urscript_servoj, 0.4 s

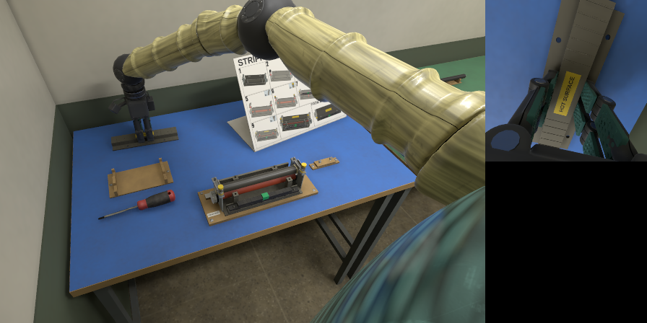R joints 95 11 41 47 -49 -61 134, 995 -158 25, 0 1 -100, 93 -36 0, 33. Torso joints 702. Base. Camera 174 101 671, 55 -47 -69, -63 -78 3
servoj([1.6609, 0.1970, 0.7128, 0.8242, -0.8590, -1.0593, 2.3329])
rq_move(179)
set_torso([0.702])
set_base([0.000, 0.000, 0.0000])

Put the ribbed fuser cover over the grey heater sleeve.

servoj([1.6798, 0.2044, 0.7147, 0.8468, -0.8620, -1.0634, 2.2941])
rq_move(200)
set_base([0.000, 0.000, 0.0001])
